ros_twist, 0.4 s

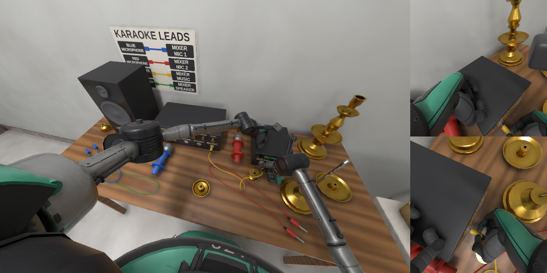R 462 -146 29, 32 61 -72, 9 -78 -62, 0, tips 17 35 106, 19 55 109, 7 45 62, -10 43 56, -21 42 51. L 552 -141 94, -11 -37 -92, -95 32 -1, 12, tips 19 -28 104, 18 -67 106, 6 -43 73, -10 -41 65, -22 -39 59. Base. Head 14 45. Camera 98 21 594, 65 17 -74, 24 -97 -1

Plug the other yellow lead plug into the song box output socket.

right_twist: {linear: {x: 0.012, y: 0.000, z: -0.003}, angular: {x: 0.00, y: 0.00, z: 0.00}}
right_gripper: {position: 0.000}
right_thumb: {thumb_x: 0.000, thumb_y: 0.000, thumb_z: 0.000}
right_index: {index_x: 0.000, index_y: -0.001, index_z: -0.002}
right_middle: {middle_x: 0.000, middle_y: 0.000, middle_z: 0.000}
right_ring: {ring_x: 0.000, ring_y: 0.000, ring_z: 0.000}
right_little: {little_x: -0.001, little_y: 0.000, little_z: -0.003}
left_twist: {linear: {x: 0.000, y: 0.000, z: -0.017}, angular: {x: 0.00, y: 0.00, z: 0.00}}
left_gripper: {position: 0.008}
left_thumb: {thumb_x: 0.000, thumb_y: 0.000, thumb_z: 0.000}
left_index: {index_x: -0.001, index_y: 0.000, index_z: 0.000}
left_middle: {middle_x: 0.000, middle_y: 0.000, middle_z: -0.010}
left_ring: {ring_x: 0.000, ring_y: 0.000, ring_z: -0.007}
left_little: {little_x: 0.001, little_y: -0.003, little_z: -0.006}
cmd_vel: {linear: {x: 0.000, y: 0.000}, angular: {z: 0.000}}
head: {pan: 0.00, tilt: 0.00}
